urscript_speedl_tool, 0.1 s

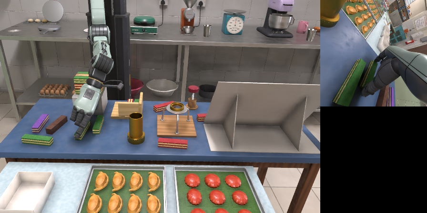R -291 570 878, -36 93 3, -8 0 -100, 73, tips 20 -7 149, 20 118 150, 8 52 85, -13 49 77. Base. Camera 602, 2 47 88, 100 -3 0

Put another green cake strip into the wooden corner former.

speedl(in_tool([-0.008, 0.003, -0.023, 0.00, 0.00, 0.00]), a=5)
rq_move(126)
set_thumb([0.000, 0.000, 0.000])
set_index([-0.010, 0.005, -0.002])
set_middle([0.000, 0.000, -0.013])
set_ring([0.000, 0.000, 0.000])
set_base([0.000, 0.000, 0.00])
